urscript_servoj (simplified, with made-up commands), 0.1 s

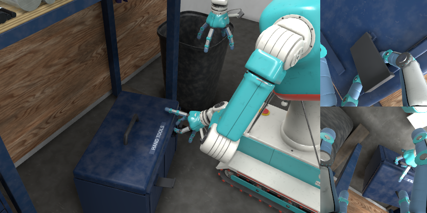R joints 103 26 -66 107 83 -98 11, 418 14 536, 0 0 -100, 0 100 0, 126, tips 0 -73 123, 72 0 123, 0 72 123, -72 0 123. L joints 31 36 -65 101 -38 -80 15, 439 241 238, 78 27 -56, -33 94 0, 18, tips 0 16 123, 94 0 111, 0 -15 123, -95 0 110. Torso joints 37. Camera -49 1055 1188, 43 -61 -66, -82 -57 0
right: servoj([1.8032, 0.4556, -1.1605, 1.8619, 1.4427, -1.7167, 0.1920])
right: rq_move(0)
right: set_thumb([0.000, -0.073, 0.123])
right: set_index([0.072, 0.000, 0.123])
right: set_middle([0.000, 0.072, 0.123])
right: set_ring([-0.072, 0.000, 0.123])
left: servoj([0.5391, 0.6299, -1.1324, 1.7589, -0.6577, -1.3941, 0.2648])
left: rq_move(219)
left: set_thumb([0.000, 0.016, 0.123])
left: set_index([0.094, 0.000, 0.111])
left: set_middle([0.000, -0.015, 0.123])
left: set_ring([-0.095, 0.000, 0.110])
set_torso([0.037])

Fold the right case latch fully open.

left: servoj([0.5134, 0.6073, -1.1508, 1.7493, -0.6954, -1.4075, 0.2804])
left: rq_move(215)
left: set_thumb([0.000, 0.016, 0.124])
left: set_index([0.097, 0.000, 0.108])
left: set_middle([0.000, -0.017, 0.123])
left: set_ring([-0.097, 0.000, 0.107])
